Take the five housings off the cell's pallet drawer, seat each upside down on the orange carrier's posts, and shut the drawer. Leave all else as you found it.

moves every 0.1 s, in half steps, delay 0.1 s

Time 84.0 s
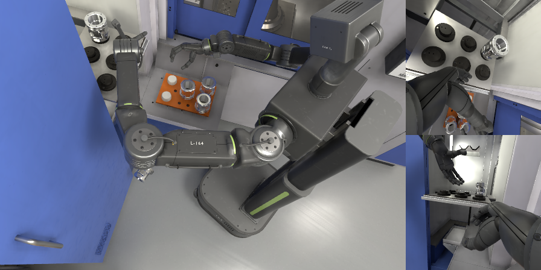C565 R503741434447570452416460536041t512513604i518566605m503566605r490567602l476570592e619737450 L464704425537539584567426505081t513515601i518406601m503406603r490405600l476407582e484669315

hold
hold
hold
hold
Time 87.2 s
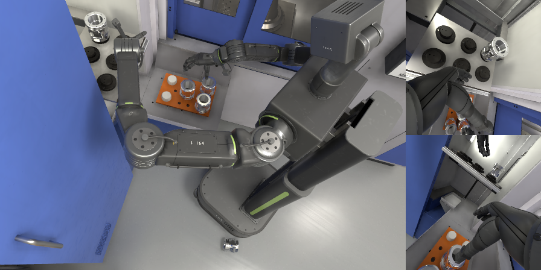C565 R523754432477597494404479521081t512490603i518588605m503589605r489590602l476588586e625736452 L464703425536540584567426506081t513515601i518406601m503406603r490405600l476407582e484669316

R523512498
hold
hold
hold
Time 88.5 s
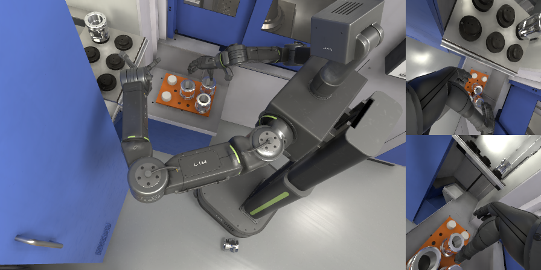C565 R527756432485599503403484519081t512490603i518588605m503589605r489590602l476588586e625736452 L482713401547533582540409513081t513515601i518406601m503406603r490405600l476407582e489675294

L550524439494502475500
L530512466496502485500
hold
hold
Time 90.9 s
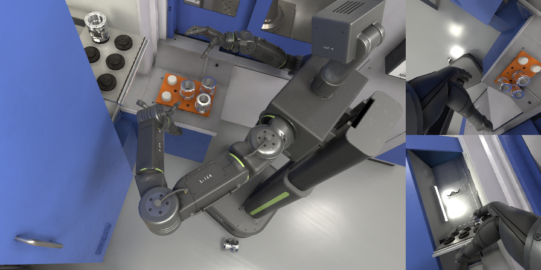C565 R517709432422516440440454566081t512490603i518588605m503589605r489590602l476588586e633744440 L504737373553540575505411544081t513515601i518406601m503406603r490405600l476407582e497680279

R500490500493500507500
hold
hold
hold
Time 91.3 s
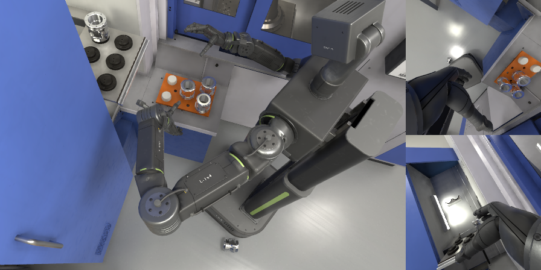C565 R517706432420507440444455569081t512490603i518588605m503589605r489590602l476588586e632745438 L504737373553540575505411544081t513515601i518406601m503406603r490405600l476407582e497680279

L502498500
hold
L500500500
L500500500
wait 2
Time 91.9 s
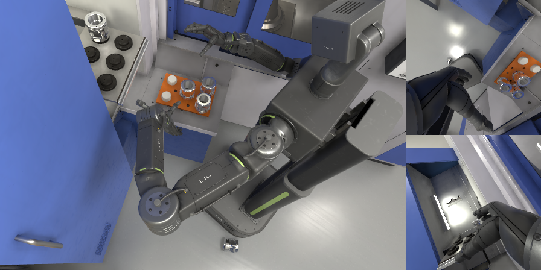C565 R517706432420507440444455569081t512490603i518588605m503589605r489590602l476588586e632745438 L504737373553540575505411544081t513515601i518406601m503406603r490405600l476407582e497680279

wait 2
B500500501
B499500502
hold
B499499502
B498499503
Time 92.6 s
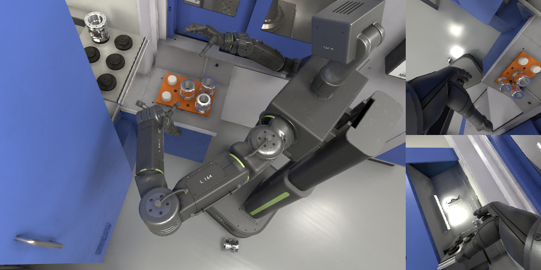C565 R516706432421507440444455569081t512490603i518588605m503589605r489590602l476588586e632745438 L504737373553540575505411544081t513515601i518406601m503406603r490405600l476407582e497680279

B498499504
B498499505
B497499505
B497499505
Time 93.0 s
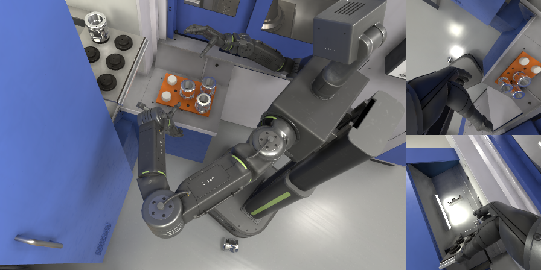C565 R517706431421507439443455568081t512490603i518588605m503589605r489590602l476588586e632745438 L505737371552540575504411544081t513515601i518406601m503406603r490405600l476407582e499680277

B497499506
B497499507
B497499507
B497499507
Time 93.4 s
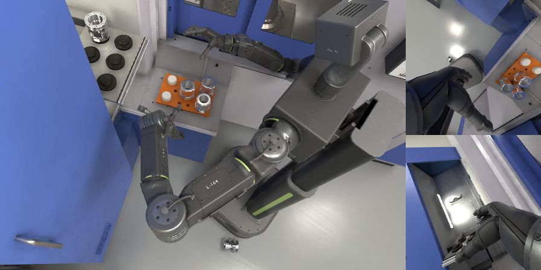C565 R516706428422507437442455567081t512490603i518588605m503589605r489590602l476588586e631745438 L506737369551540576503411545081t513515601i518406601m503406603r490405600l476407582e502680275

B496498507
B496498508
B496498508
B496499508
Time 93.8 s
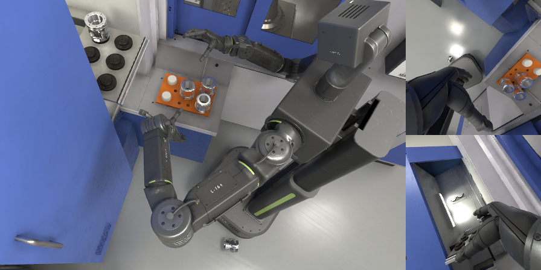C565 R516706426424507435440455566081t512490603i518588605m503589605r489590602l476588586e631745438 L507737366549540577502411545081t513515601i518406601m503406603r490405600l476407582e505680272

B496499508
B496498509
B496498509
B495498509
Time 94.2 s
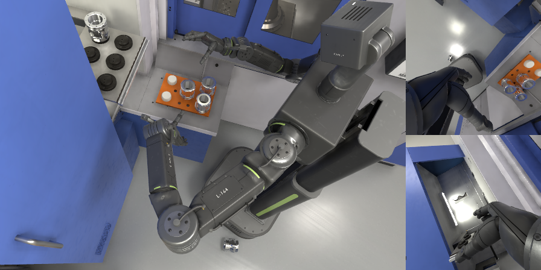C565 R516706423426507434438455564081t512490603i518588605m503589605r489590602l476588586e631745438 L508737363547540579501410545081t513515601i518406601m503406603r490405600l476407582e509680269

B495498509
B496498509
B496499509
B496499509
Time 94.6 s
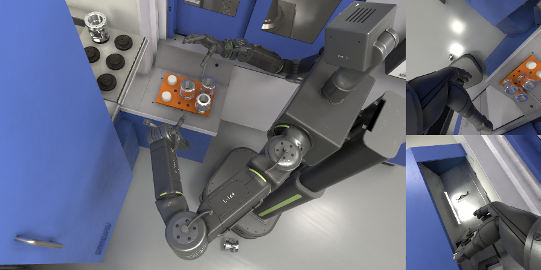C565 R516706420427507432437454563081t512490603i518588605m503589605r489590602l476588586e630745438 L510737359545540580500410545081t513515601i518406601m503406603r490405600l476407582e513680266

B496498509
B496498508
B495498508
B496498508
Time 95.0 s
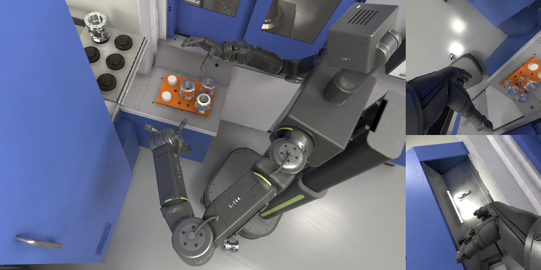C565 R516706417429507430435455561081t512490603i518588605m503589605r489590602l476588586e630745438 L511737356543540581499411545081t513515601i518406601m503406603r490405600l476407582e517680262

B496499508
B496499507
B496499507
B497498507
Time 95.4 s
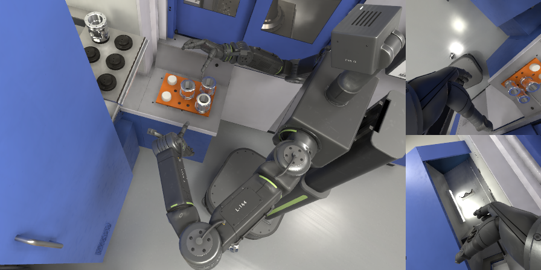C565 R517706414431507428434455559081t512490603i518588605m503589605r489590602l476588586e630745438 L513737353541540582498411545081t513515601i518406601m503406603r490405600l476407582e521680260

B497499507
B497499506
B497499505
B498499505
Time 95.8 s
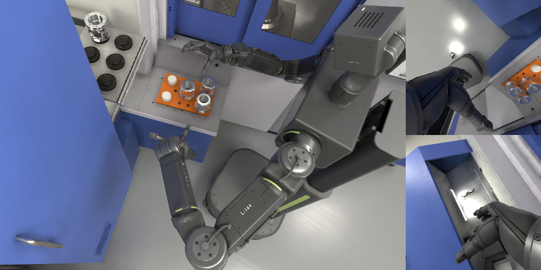C565 R517706411432507427432455558081t512490603i518588605m503589605r489590602l476588586e629745438 L515737351539540583497411545081t513515601i518406601m503406603r490405600l476407582e525680257

B498499504
B498499504
B498499503
B499500503
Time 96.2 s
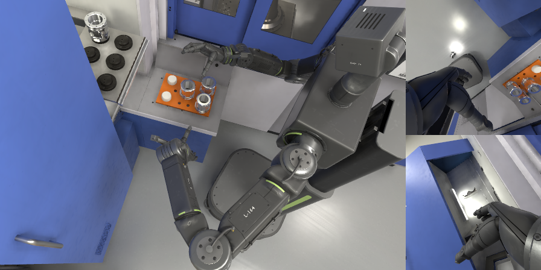C565 R517706410433507426432455557081t512490603i518588605m503589605r489590602l476588586e629745438 L516737349538540583496411544081t513515601i518406601m503406603r490405600l476407582e527680256

hold
B499500502
hold
B499499501
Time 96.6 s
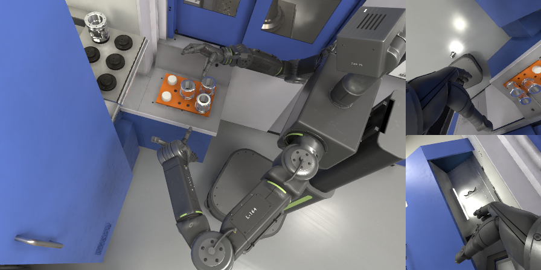C565 R517706409434507425431455557081t512490603i518588605m503589605r489590602l476588586e629745437 L516737348538540584496411544081t513515601i518406601m503406603r490405600l476407582e528680255

B497498507
B491496519
B484494532
B479491544
